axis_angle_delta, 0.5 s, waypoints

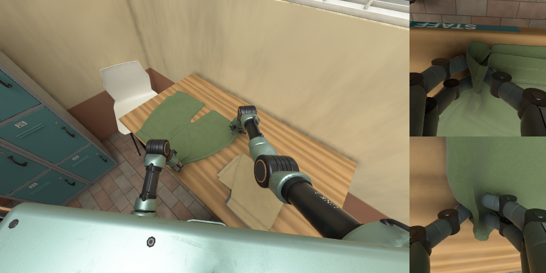R 679 -132 20, 31 1 -95, 45 88 15, 12, tips 0 -17 145, 12 12 147, -12 13 147. L 420 186 20, 16 -11 -98, 59 80 0, 8, tips 0 12 146, 12 -18 147, -12 -10 147. Base. Camera 124 7 741, 56 6 -83, 10 -99 0

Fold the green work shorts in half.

right position: 0.0 0.0 -0.1; rotation: -0.20 -0.68 -0.70 0.2; gripper: 0.0; thumb: 0.0 0.9 0.0; index: 0.0 -1.1 0.0; middle: 0.0 -0.9 0.0
left position: 0.0 0.0 -0.2; rotation: -0.88 0.04 0.48 0.3; gripper: 0.0; thumb: 0.0 -0.4 -0.1; index: 0.0 0.9 0.0; middle: 0.0 0.4 -0.1
base: 0.0 0.0 0.0
